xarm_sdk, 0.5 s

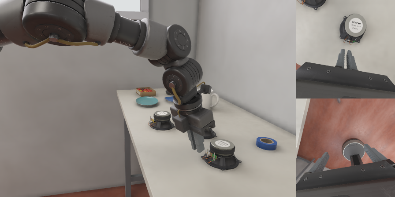R 523 68 1065, 0 0 -100, 0 -100 0, 110. L 609 581 906, 14 29 -95, 91 -42 0, 8. Camera 790 45 1192, -52 81 -27, 84 54 1
right.set_servo_cartesian([523.0, 68.2, 1065.0, 180.0, 0.0, 0.0])
right.set_gripper_position(850)
left.set_servo_cartesian([609.2, 581.0, 905.8, -180.0, -18.8, 65.2])
left.set_gripper_position(64)

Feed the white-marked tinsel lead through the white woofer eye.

right.set_servo_cartesian([522.8, 68.4, 1065.0, 180.0, 0.0, 0.0])
left.set_servo_cartesian([607.5, 577.7, 992.2, -180.1, -18.9, 65.3])
left.set_gripper_position(616)
